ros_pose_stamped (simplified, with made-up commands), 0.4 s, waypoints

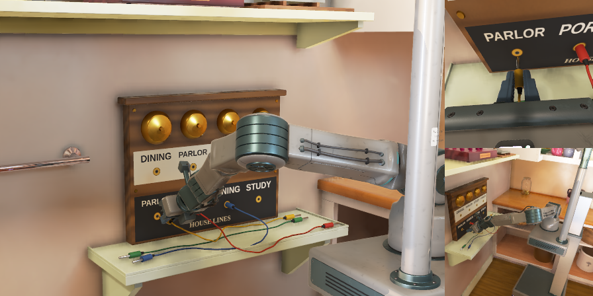R 610 362 79, 82 11 -56, 12 -99 -1, 13. Base. Camera -910 963 551, 88 -44 -17, -45 -89 0
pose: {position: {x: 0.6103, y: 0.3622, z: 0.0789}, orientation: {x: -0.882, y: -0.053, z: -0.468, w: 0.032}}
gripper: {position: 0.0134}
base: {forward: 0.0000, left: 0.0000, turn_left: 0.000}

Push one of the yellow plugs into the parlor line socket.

pose: {position: {x: 0.6343, y: 0.3656, z: 0.0774}, orientation: {x: -0.882, y: -0.053, z: -0.468, w: 0.032}}
gripper: {position: 0.0004}
